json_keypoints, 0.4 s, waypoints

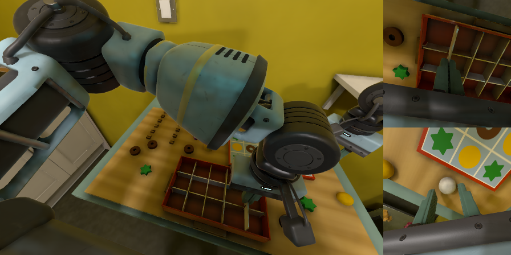R 566 -305 54, 0 0 -100, 71 71 0, 37. L 367 -72 73, -1 0 -100, 0 100 0, 1. Base. Head 15 44. Camera 220 22 408, 70 19 -69, 27 -96 0
{"right": {"points": [566.7, -305.3, 173.9, 546.4, -325.3, 53.9, 586.3, -285.2, 53.8]}, "left": {"points": [367.2, -72.7, 192.7, 366.5, -62.1, 72.7, 366.6, -82.8, 72.7]}, "base": [0.0, 0.0, 0.000], "head": [0.270, 0.762]}

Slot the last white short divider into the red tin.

{"right": {"points": [566.4, -305.6, 161.9, 546.1, -325.1, 41.8, 586.6, -285.4, 41.9]}, "left": {"points": [366.4, -73.1, 170.7, 366.6, -62.4, 50.8, 366.5, -82.4, 50.6]}, "base": [0.0, -0.2, 0.000]}
